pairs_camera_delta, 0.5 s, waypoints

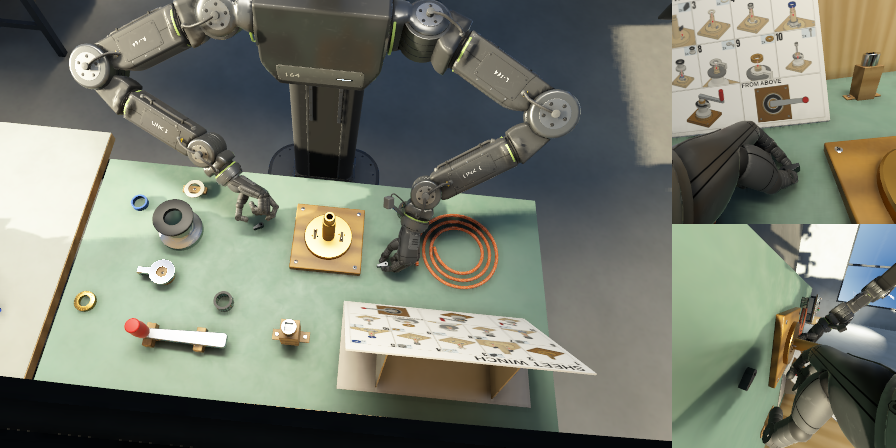R -186 -4 1079, 5 98 19, 100 -6 7, 25, tips 13 13 91, 13 65 92, 5 37 62, -9 34 56, -18 34 49. L 115 95 1088, -55 45 70, -23 -89 39, 0, tips 13 -31 105, 13 -50 105, 5 -37 59, -8 -34 53, -18 -34 48. Camera 1819, 4 -41 -91

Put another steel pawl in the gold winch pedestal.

R: position x=+0 y=+0 z=+0 grip=+1 thumb thumb_x=-1 thumb_y=-1 thumb_z=+0 index index_x=+0 index_y=+0 index_z=+0 middle middle_x=+0 middle_y=+0 middle_z=+0 ring ring_x=+0 ring_y=+0 ring_z=-1 little little_x=+0 little_y=+0 little_z=+0 | L: position x=+7 y=-72 z=-162 rotation rx=-1.5 ry=+13.4 rz=+28.7 grip=+1 thumb thumb_x=+0 thumb_y=-3 thumb_z=+0 index index_x=+1 index_y=+2 index_z=+0 middle middle_x=+0 middle_y=+0 middle_z=+0 ring ring_x=+0 ring_y=+0 ring_z=+0 little little_x=+0 little_y=+0 little_z=+0
